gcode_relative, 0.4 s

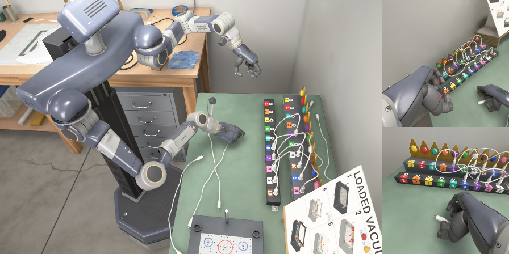R 434 238 20, -7 49 -87, 99 14 0, 16, tips 17 25 106, 17 69 107, 6 43 74, -10 40 66, -21 39 60. L 440 350 259, 5 -26 -97, -98 -17 0, 17, tips 17 -25 107, 17 -69 107, 7 -44 74, -10 -40 66, -21 -39 59. Base. Camera 792 -530 1032, -41 53 -74, 85 51 -11

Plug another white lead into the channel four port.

T1 G91 G1 X-3.0 Y2.2 Z-3.3 A0.2 B0.3 C-0.4 S16.4
T2 G91 G1 X0.0 Y0.0 Z0.0 A0.0 B0.0 C0.0 S17.5
